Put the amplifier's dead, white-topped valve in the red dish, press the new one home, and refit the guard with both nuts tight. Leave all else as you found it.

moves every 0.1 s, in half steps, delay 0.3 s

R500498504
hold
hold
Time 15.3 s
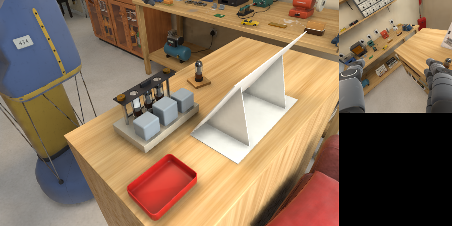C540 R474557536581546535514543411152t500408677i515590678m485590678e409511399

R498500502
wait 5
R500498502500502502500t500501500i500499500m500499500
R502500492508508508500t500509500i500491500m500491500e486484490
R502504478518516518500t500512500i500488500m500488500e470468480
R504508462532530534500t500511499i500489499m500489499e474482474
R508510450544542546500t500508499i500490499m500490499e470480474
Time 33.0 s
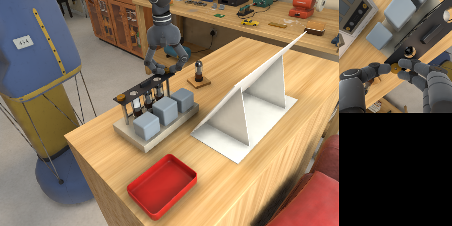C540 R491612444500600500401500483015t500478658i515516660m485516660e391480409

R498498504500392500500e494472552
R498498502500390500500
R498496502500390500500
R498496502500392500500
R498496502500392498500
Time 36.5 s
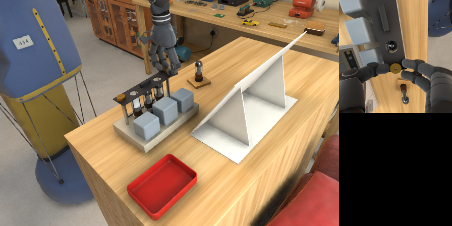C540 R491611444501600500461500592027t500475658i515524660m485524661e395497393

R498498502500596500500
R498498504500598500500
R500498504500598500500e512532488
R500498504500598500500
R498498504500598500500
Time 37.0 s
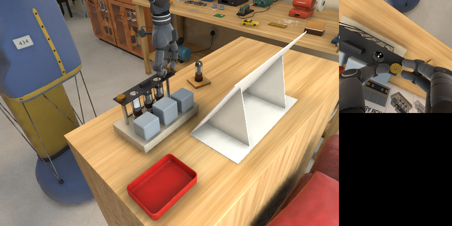C540 R491611444501600500548500587027t500475658i515524660m485524661e398506387

R500498502500596500500e512528492
R500500502500590500500e508516498
R500498502498584500500e502494508
R498498502500558500500
R498496504500522500500
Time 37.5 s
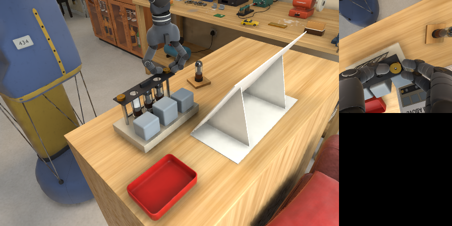C540 R491612444501600500599499516027t500475658i515524660m485524661e400512385

hold
Re502496504
hold
R500496504500500500500
Rt500502500i500497499m500497499
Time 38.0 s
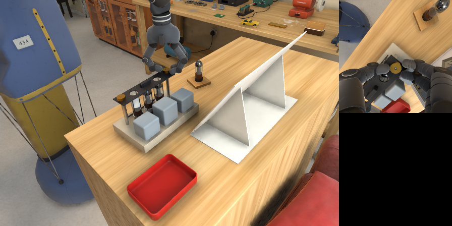C540 R491612444500600500599500490027t500475658i515524660m485524661e399510385

R500500502t500505500i500495499m500494499e500498504
Ri500495500e500492508
Rt500499500i500495500m500495500
Ri500495500m500496500
Ri500495500m500501500
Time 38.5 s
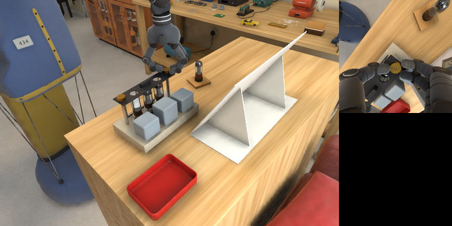C540 R491612444500600500599500490020t500477659i515520660m485520660e399509386

Rt500501500i500500499m500499500
R498498504500486500500t500505498i500499499m500498499e498490506
R498498504500470500500t500506498i500498499m500496499
R500498504500442500500t500504499m500497499
R500500502500416500500t500504498m500497498
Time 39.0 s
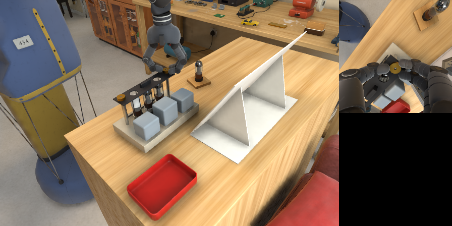C540 R491612444500600500600500494019t500476658i515517660m485518660e399507387

R500498502500404500500t500505498i500496498m500496498
R500498502500402500500t500506497e494474518
R500498504500400500500t500507497i500495498m500495498
R500498504500402500500i500495498m500495498e494472522
R500498502500402500500t500509497i500494498m500493498
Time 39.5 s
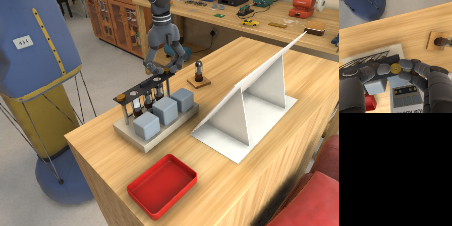C540 R491612444500600500577500564017t500477658i515516659m485517659e397501391

R500496504500400500500e494470524
R498498504500400500500
R498498504500398500500e492468530
R498498504500398500500
R498498504500396500500
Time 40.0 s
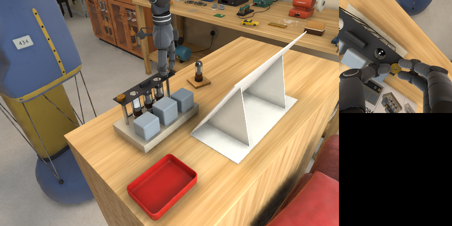C540 R491612444500600500493500600015t500478658i515516660m485516660e394492397

R498498504500396500500e494468536
R498498504500396500500
R498498504500396500500
R498498504500394500500e494470542
R498498504500394500500
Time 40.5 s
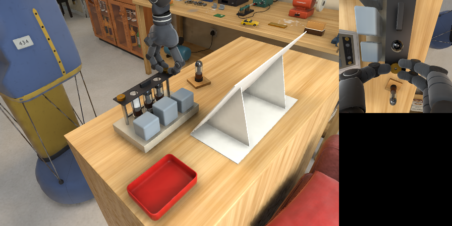C540 R491612444500600500414500550015t500478658i515516660m485516660e392482406

R498498504500392500500
R498498504500390500500e494472550
R498498502500392500500
R498498502500390500500
R498498502500392500500e498480552
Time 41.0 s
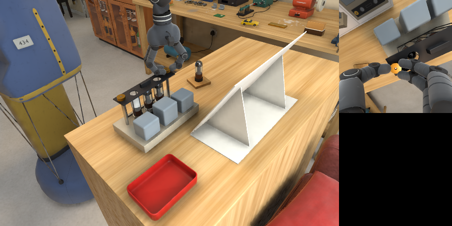C540 R491612444500600500412500453015t500478658i515516660m485516660e389474419

R498498502500392500500
R498498502500396500500
R498498502502400500500
R498498502502404500500
R500498502500406500500e504500516
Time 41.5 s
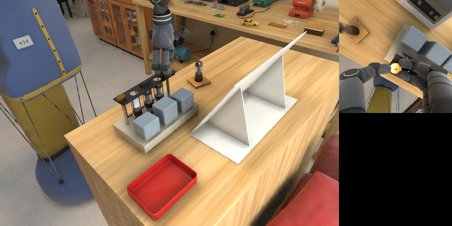C540 R491611444500600499494499400015t500478658i515516660m485516660e388467434

R500498502500416500500e506504498
R500498502500448500500
hold
hold
hold
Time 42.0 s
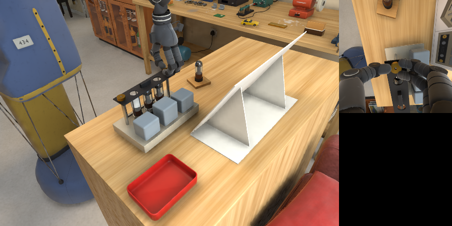C540 R491611444500600500565500424015t500479658i515516660m485516660e388466440

R500498502500504498500t500503498i500497498m500497498e504510480
R500498502500510498500t500499500i500501500m500500501e504512466
R500498502500524500500t500498500i500502500m500501500e508520448
R500498502500542500500t500497500i500503500m500503500e512528434
R500500502500572500500t500497500i500504500m500504499
